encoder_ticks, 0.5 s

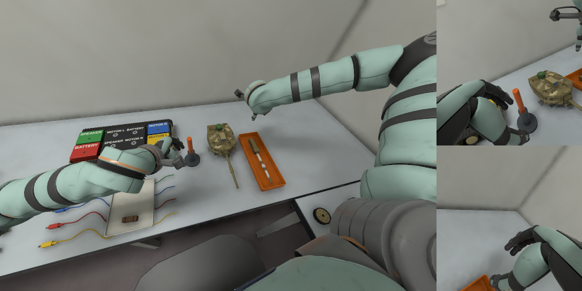R joints 114 79 -120 116 86 -96 172, 522 -385 933, 24 -5 -97, 30 -95 12, 45, tips 13 11 104, 18 68 106, 3 68 105. L joints 69 37 -58 131 64 -102 131, 418 -42 951, 2 -46 -89, -99 10 -8, 47, tips 13 -10 104, 17 -69 106, 3 -69 105. Torso joints 207. Base. Head -22 43. Camera 157 -33 1321, 55 -27 -79, -37 -93 6
3340,2944,685,3365,3026,951,4009,45,13,11,104,18,68,106,3,68,105,2836,2465,1388,3542,2772,886,3540,47,13,-10,104,17,-69,106,3,-69,105,207,0,0,2048,1799,2537

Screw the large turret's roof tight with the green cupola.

2799,3137,1254,3523,2863,821,4016,45,12,10,104,18,68,106,3,68,105,2834,2464,1391,3542,2773,883,3539,47,13,-9,104,17,-68,106,3,-68,105,207,0,0,2048,1799,2537
